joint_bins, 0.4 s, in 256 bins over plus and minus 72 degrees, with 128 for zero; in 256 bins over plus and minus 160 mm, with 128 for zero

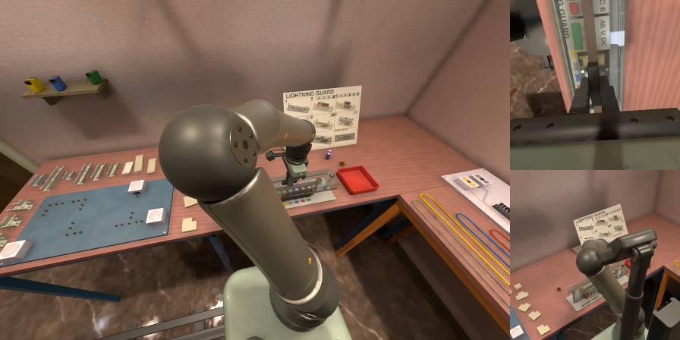R joints -66 30 -94 130 36 57 40, 375 -77 113, 1 0 -100, 100 0 1, 13. Torso joints 474. Base. Head -12 49. Camera 9 134 632, 65 -13 -75, -20 -98 0

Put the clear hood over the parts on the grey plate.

128 128 128 128 128 128 128 57 128 128 128 128 128 128
